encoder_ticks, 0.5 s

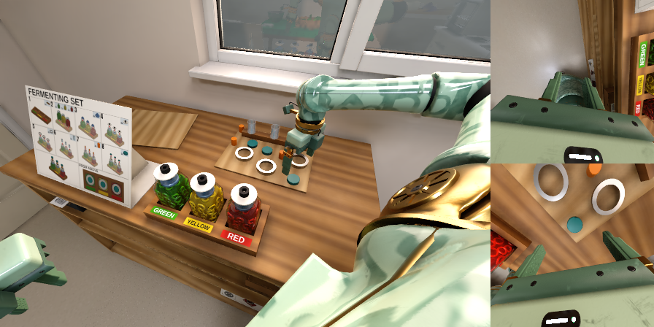R joints 29 93 -31 120 117 -96 55, 359 -446 112, 0 0 -100, 3 -100 0, 110. L joints 124 39 -115 130 114 -85 118, 403 149 169, 17 2 -98, 9 -100 0, 40. Torso joints 303. Base. Head -40 45. Camera 142 -52 521, 54 -45 -71, -64 -77 0
2379,3109,1699,3408,3374,960,2679,110,3459,2488,736,3525,3344,1084,3392,40,303,0,0,2048,1593,2561

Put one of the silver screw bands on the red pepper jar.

2397,3064,1712,3253,3393,911,2005,88,3459,2488,736,3525,3344,1085,3393,40,303,0,0,2048,1594,2561
